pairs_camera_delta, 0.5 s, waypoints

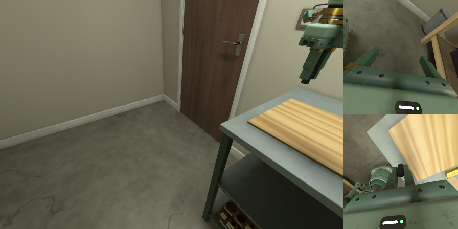R 377 -110 428, 0 82 57, 97 -15 21, 17. L -285 941 138, 29 88 -38, -82 2 -57, 110. Base. Head -14 34. Camera 1238, 0 -83 -56

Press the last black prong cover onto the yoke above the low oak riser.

R: position x=+1 y=+0 z=+0 rotation rx=-0.5 ry=-0.5 rz=-0.5 grip=-17 | L: position x=+0 y=+0 z=+0 rotation rx=+0.2 ry=-0.1 rz=+0.2 | base forward=-32 left=-62 turn_left=-8.2
